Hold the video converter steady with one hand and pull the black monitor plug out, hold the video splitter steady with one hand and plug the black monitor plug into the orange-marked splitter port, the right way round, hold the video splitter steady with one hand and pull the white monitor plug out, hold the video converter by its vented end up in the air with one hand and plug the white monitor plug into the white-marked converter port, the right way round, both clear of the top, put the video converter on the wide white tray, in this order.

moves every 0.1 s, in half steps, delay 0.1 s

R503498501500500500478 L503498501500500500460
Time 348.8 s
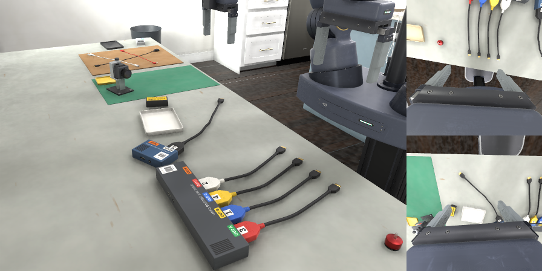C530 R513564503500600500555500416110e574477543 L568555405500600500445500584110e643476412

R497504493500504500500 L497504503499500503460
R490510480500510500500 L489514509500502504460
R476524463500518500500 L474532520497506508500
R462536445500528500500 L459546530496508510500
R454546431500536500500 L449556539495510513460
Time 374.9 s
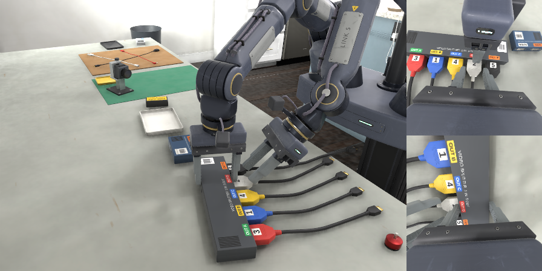C530 R509617401501600500401501486070e551528460 L527614403434574490484500599041e589503444

L498502501
L491508499
L487514499
L482518499500502500500
L481520497
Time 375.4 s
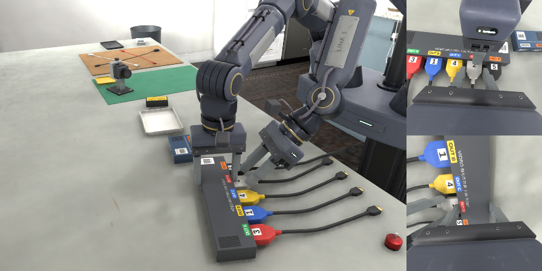C530 R509617401501600500401501486070e551528460 L524617402434574490485500599041e586506443

L483520496
L488514498
L494506500
L498502501
hold
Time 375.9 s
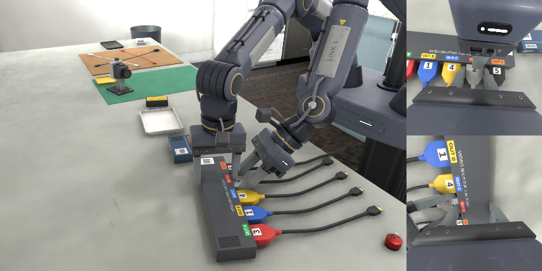C530 R509617401500600500401500486070e551528460 L521620402434574490485500599041e584509442

hold
L503498501500500500484
hold
hold
hold
hold
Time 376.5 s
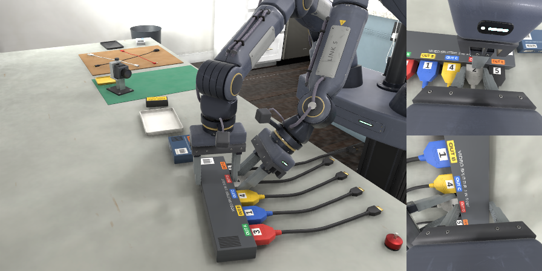C530 R509617401500600500401500486070e551528460 L521620402434575490485500599039e584510442

L507498501
L512498502499500498500
L520498502498500494500
L528498504499500492500
L532498504499500492500
L535500505499502492500
L535500505499502492500
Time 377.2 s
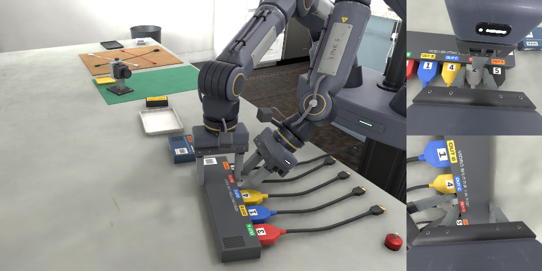C530 R511617401502600501401502485070e552528460 L524620402436576490485500599039e585507441

L530500505
L512498502500500496500
L503500501
hold
hold
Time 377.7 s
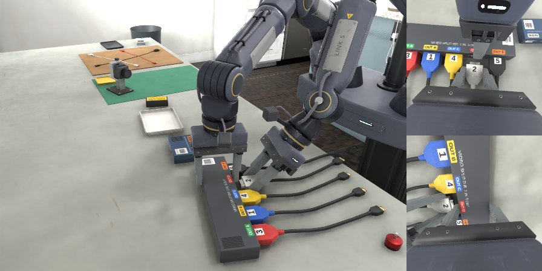C530 R510617401501600500401501484070e551528460 L528620402439579490485501599039e587506440

hold
hold
L507490501e502496506
R496498502 L514482503
R490498502499498503500 L522470506499502498500
R480498500499492503500 L528462510500504496500
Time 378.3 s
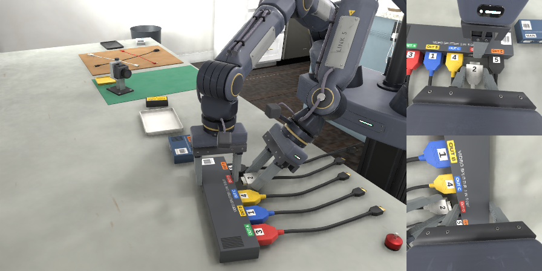C530 R509617401501600500401501483070e551529460 L530617403440579490486502599039e589503441

R467496499501484502500 L521464515502508488500
R460496497501478502500 L511470515504514483500
R462496498499480503500 L496472510502514484500e539468427
R474496500499484503500 L490474506501512487500e511490500
R479496502501488502500 L490482513499508487500
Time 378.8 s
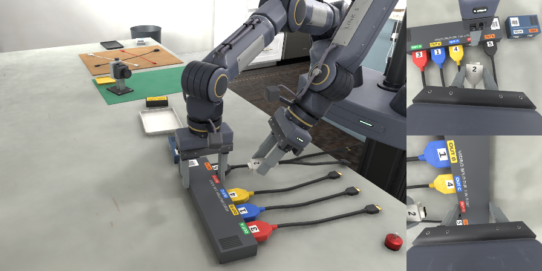C530 R501617400501600500405501468070e547538460 L531609406448586497496501600039e598493430

R486496504 L491490515500496494500
L484494513499484503500
L479496513499478509500
L479498513499476513500e497502497
L486498508498478512500
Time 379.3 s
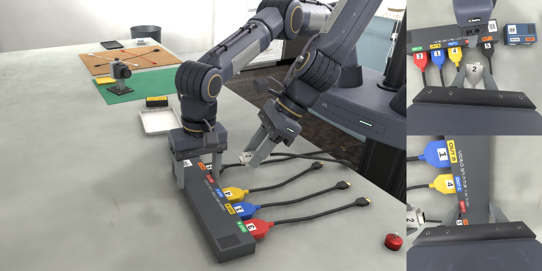C530 R499617400500600500406500465070e547541460 L527607409447584490483501599039e597494437

R502496504500500500510 L493500505499484507500
L498500505500492504500
hold
L503498501
hold
